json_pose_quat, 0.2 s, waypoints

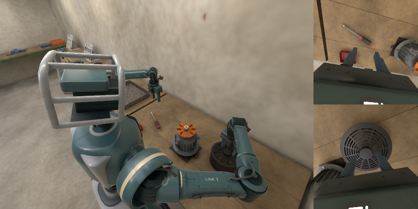R 546 -270 129, 0 1 -100, -12 -99 -1, 60. L 477 276 257, 1 -1 -100, 0 -100 1, 50. Base. Camera -29 -423 869, 46 64 -61, 76 -64 -10
{"right": {"position": [0.546, -0.270, 0.129], "rotation": [0.006, -0.998, 0.058, -0.001], "gripper": 0.060}, "left": {"position": [0.477, 0.276, 0.257], "rotation": [0.006, 1.000, 0.000, 0.006], "gripper": 0.050}, "base": [0.000, 0.000, 0.000]}

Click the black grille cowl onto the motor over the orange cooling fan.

{"right": {"position": [0.546, -0.270, 0.117]}}
